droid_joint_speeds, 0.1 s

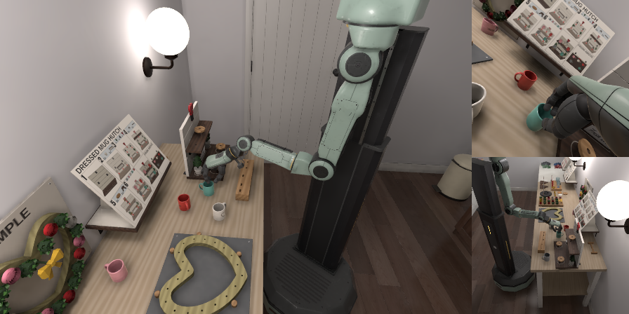R joints 76 -1 99 22 -55 -31, 286 -474 87, 11 -14 -98, 63 -76 17, 15, tips 20 40 148, 30 74 150, 8 73 149, -13 49 73. Torso joints 758. Base. Camera 913 240 896, -61 -54 -58, -66 75 -1

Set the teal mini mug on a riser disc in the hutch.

[-0.03, -0.04, -0.10, 0.01, 0.14, -0.03, 0.87, 0.000, 0.000, 0.000, 0.000, 0.000, 0.000, 0.000, 0.000, 0.000, 0.000, 0.000, 0.000, 0.000, 0.000, 0.000, 0.00]
